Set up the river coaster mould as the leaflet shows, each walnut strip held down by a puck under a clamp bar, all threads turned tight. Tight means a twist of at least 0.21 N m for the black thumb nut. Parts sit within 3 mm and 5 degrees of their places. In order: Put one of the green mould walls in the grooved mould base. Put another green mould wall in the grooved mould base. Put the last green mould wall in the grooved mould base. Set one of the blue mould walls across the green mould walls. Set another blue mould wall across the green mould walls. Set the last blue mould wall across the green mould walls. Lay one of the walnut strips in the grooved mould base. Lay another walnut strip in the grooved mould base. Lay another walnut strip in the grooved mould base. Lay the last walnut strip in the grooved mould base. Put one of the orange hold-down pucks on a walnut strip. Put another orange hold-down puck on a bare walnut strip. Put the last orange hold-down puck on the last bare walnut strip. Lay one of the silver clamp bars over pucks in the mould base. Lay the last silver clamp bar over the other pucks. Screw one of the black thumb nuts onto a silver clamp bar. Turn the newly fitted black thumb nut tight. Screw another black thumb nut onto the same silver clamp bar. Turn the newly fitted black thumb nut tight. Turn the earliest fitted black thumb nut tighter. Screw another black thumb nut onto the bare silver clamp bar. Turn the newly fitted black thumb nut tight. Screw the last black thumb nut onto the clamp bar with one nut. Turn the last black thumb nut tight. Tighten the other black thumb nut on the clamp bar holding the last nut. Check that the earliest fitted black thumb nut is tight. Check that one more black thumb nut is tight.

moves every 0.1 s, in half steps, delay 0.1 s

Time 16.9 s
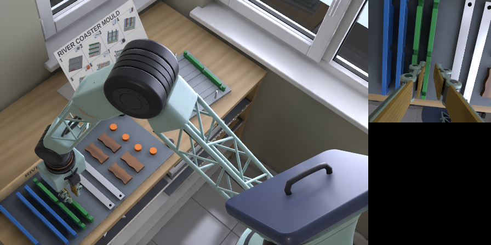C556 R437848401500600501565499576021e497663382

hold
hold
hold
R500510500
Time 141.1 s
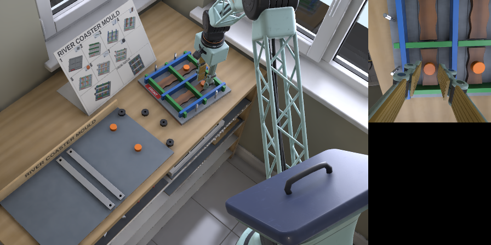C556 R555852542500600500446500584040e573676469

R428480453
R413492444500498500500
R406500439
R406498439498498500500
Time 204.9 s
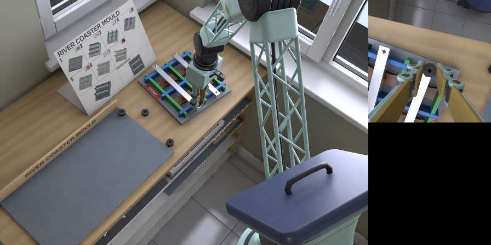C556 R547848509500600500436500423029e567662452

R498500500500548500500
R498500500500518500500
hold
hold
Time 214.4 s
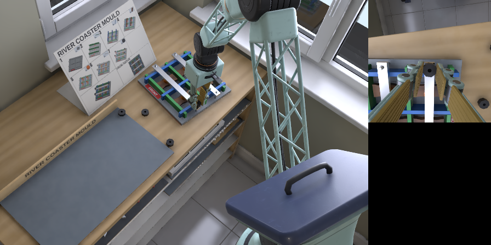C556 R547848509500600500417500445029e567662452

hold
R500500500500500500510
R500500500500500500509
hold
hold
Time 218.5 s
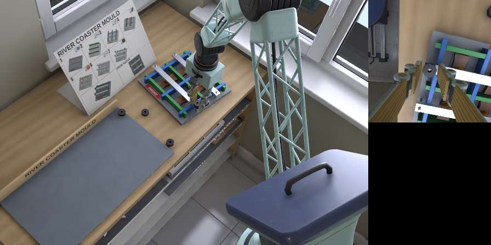C556 R547848509500600500417500555038e567662453

R500500500500434500500
R498500500500466500500
hold
R500500500500500500500
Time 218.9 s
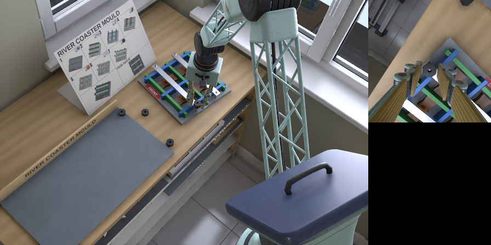C556 R547848509500600500402500520038e567662453

hold
hold
R500500500500500500485
hold
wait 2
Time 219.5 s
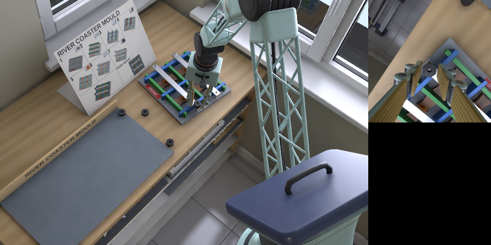C556 R547848509500600500402500520029e567662453

hold
hold
R500500500500516500492
R500500500500548500500
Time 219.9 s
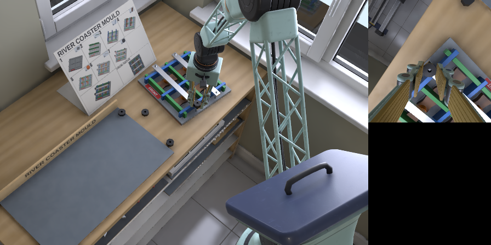C556 R547848509500600500403500524029e567662453

R500500500500574500500
R500500500500582500500
R500500500500584500500
R500500500500584500500
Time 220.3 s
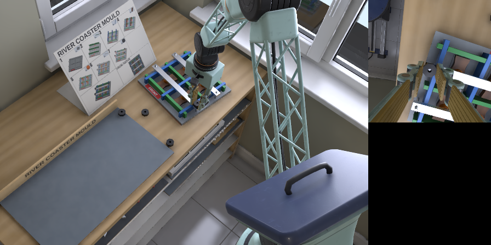C556 R547848509500600500432500573029e567662453

R500500500500582500500
R500500500500582500500
R500500500500582500500
R500500500500584500500
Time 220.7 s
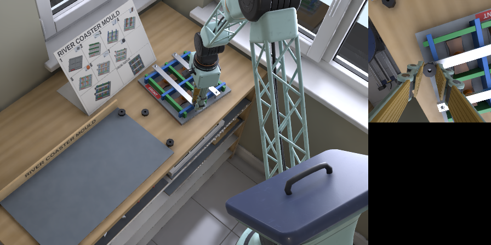C556 R547848509500600500486500599029e567662453

R500500500500584500500
R500500500500582500500
R500500500500582500500
R500500500500582500500
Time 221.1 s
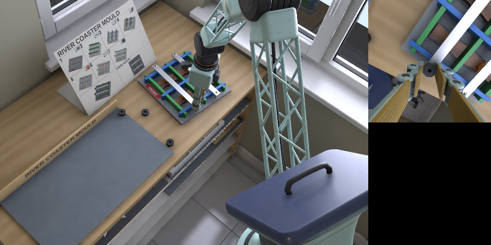C556 R547848509500600500546500589029e567662453

R500500500500584500500
R500500500500584500500
R500500500500582500500
R500500500500582500500
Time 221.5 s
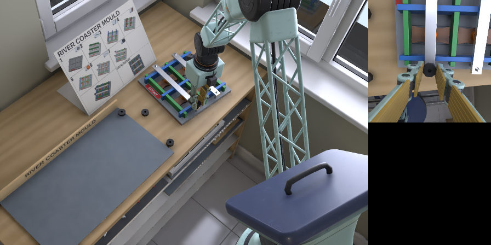C556 R547848509500600500589500546029e567662453

R500500500500582500500
R500500500500582500500
R500500500500584500500
R498500500500584500500
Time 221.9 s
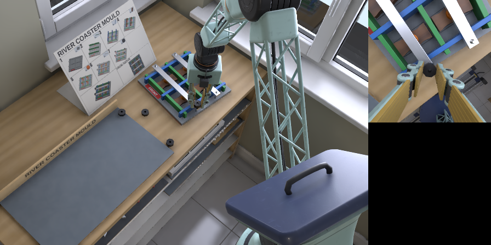C556 R547848509500600500600500494029e567662453

R500500500500582500500
R500500500500582500500
R500500500500584500500
R500500500500584500500
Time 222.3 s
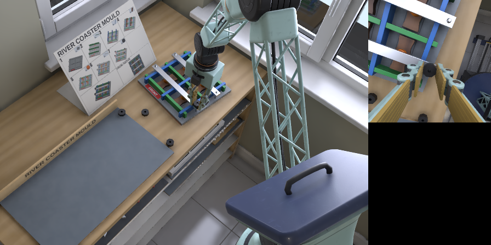C556 R547848509500600500578500437029e567662453

R498500500500582500500
R498500500500582500500
R500500500500582500500
R500500500500584500500
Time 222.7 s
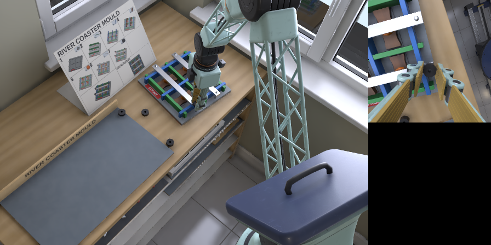C556 R547848509500600500519500402029e567662453

R500500500500584500500
R498500500500582500500
R500500500500582500500
R500500500500582500500
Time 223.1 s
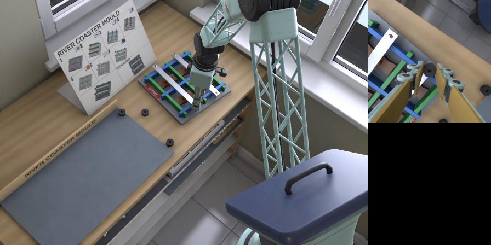C556 R547848509500600500466500406029e567662453

R500500500500582500500
R500500500500582500500
R500500500500560500500
R500500500500526500500
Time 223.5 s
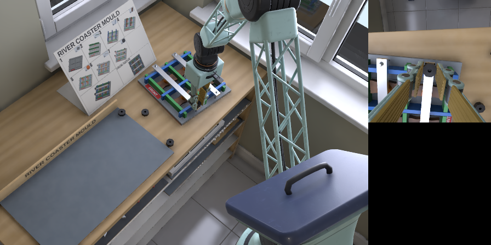C556 R547849509500600500417500444029e567662453

hold
hold
R500500500500500500512
hold
hold
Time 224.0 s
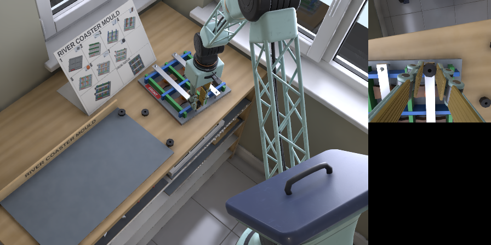C556 R547849509500600500416500446030e567662453

hold
hold
hold
R500484500
R498470498500496500500
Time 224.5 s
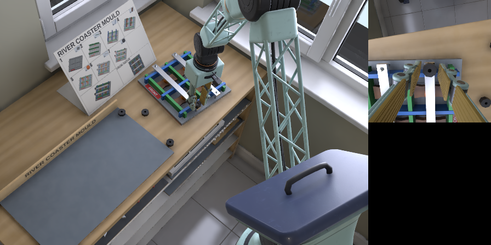C556 R547848509500600500416500446041e567661452

R489464498500478500500
R477470499500458500500
R463480498500440500500
R452488496500432500500
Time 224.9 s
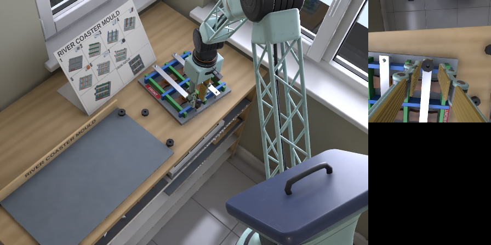C556 R545842509500600500426500433041e567658448

R448496495500428500500
R447500493498428500500
R448500495498428500500
R446502498500428500500
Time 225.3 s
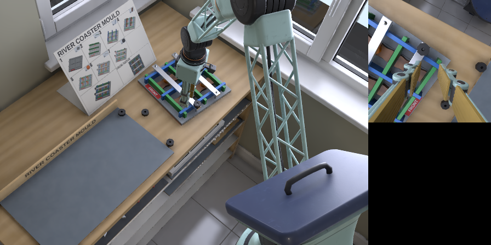C556 R533840507501600500475500403041e559659446

R448500495500428502500
R447500493500430502500
R446500496498430502500
R446502496498428502500
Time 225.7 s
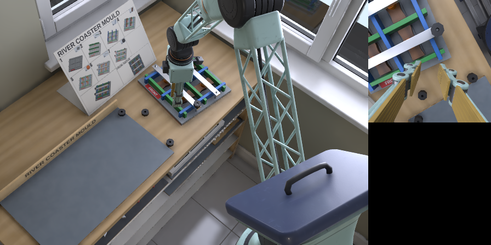C556 R521841506501600500528500404041e552661445

R448502495500428502500
R448504495500428502500
R448508495500428502500
R448512495498428502500
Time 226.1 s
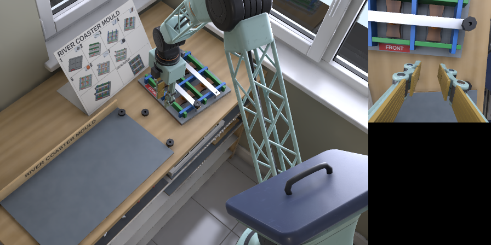C556 R510841505501600500573500432041e545663444

R450514495500428502500
R452518495500430502500
R456526496500430502500
R463532498500432502500
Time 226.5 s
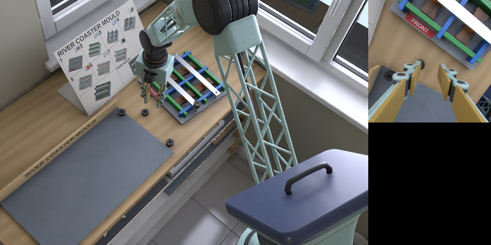C556 R500845504501600500598499479041e538667445

R473534498500440502500
R485530497500452502500
R494526499500464502500
R496520501500474502500
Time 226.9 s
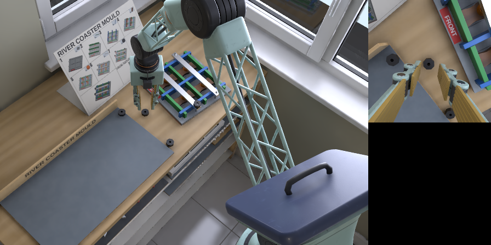C556 R495851504501600500599499517041e535671447

R498508500500486502500
R500502500
hold
hold
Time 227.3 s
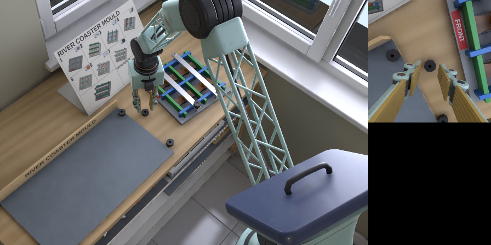C556 R494853504500600500596500529041e534673448

R500512500
R500522500
R500534500
R500536500
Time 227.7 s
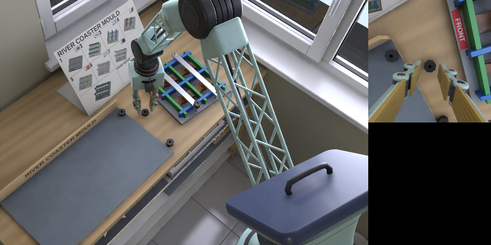C556 R494856504500600500596500529041e533675450

R500530500
R500520500
R502510500
hold
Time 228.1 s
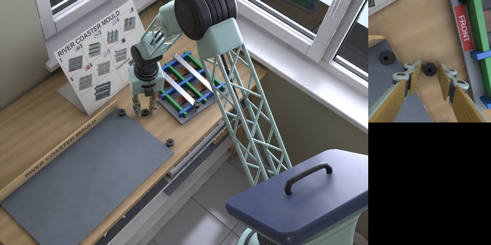C556 R494862504500600500596500529041e531678452

hold
hold
R500500500500500500460
hold
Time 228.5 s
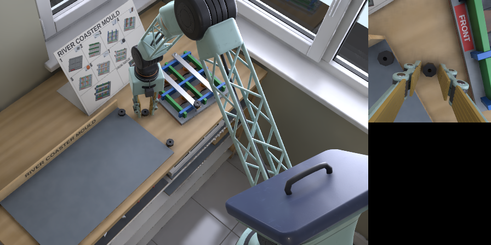C556 R495862504500600500596500529041e531678452

hold
hold
hold
hold
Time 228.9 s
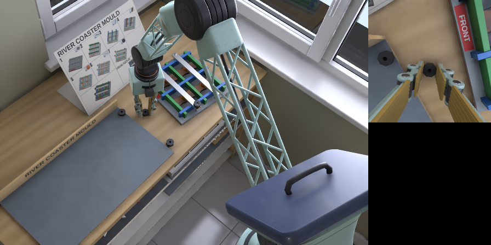C556 R495862504500600500596500529029e531678452

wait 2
R500488500500484500500
R500474502500468500500
R501460506500452500500
R501454512500440498500
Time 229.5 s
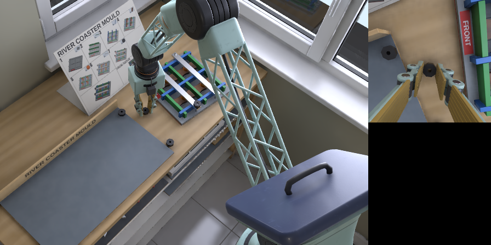C556 R495859504499600500590500543029e532677451

R502452520500432498500
R505452530500430498500
R505460540498430500500
R506466544498428500500
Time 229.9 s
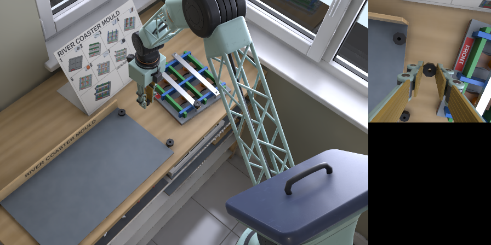C556 R496848510500600500552500585029e537672449

R507474548500428500500
R508480552502430500500
R508486556502430500500
R508492556502428500500
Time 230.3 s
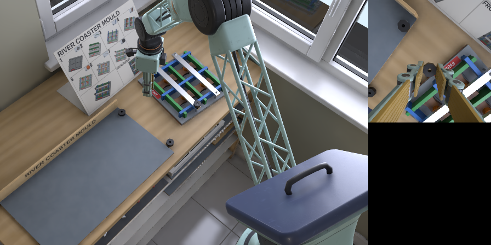C556 R497843521500600499502501600029e540673452

R508496556502428502500
R509496557502430502500
R509498557502430502500
R506500556502428500500
